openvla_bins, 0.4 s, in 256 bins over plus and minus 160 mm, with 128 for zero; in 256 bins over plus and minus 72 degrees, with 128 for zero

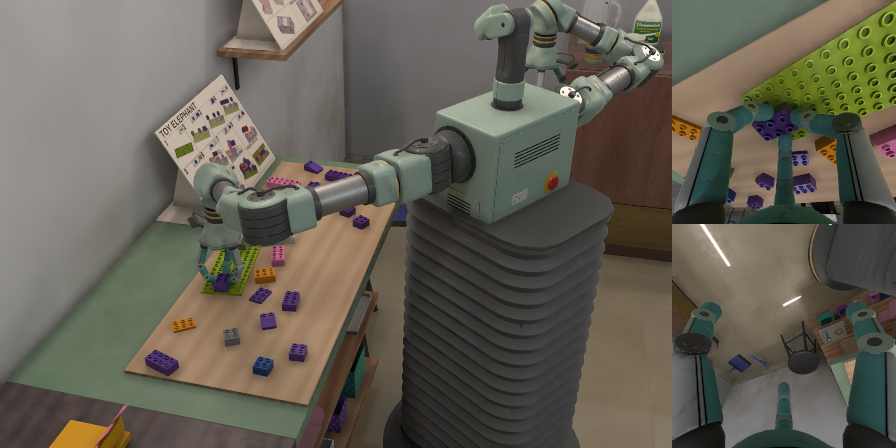R 556 -349 2115, 3 85 52, -96 17 -23, 142, tips 0 -82 147, 71 41 147, -71 41 147. L -259 121 1778, 1 90 44, 16 -44 88, 25, tips 0 16 142, 20 -10 144, -21 -10 144. Base. Camera 1056, -3 -85 -52

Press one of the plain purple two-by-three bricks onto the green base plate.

127 128 128 128 128 128 255 128 128 128 128 128 128 128 128 128 127 126 126 128 128 128 57 128 137 132 143 120 135 113 120 135 128 128 128
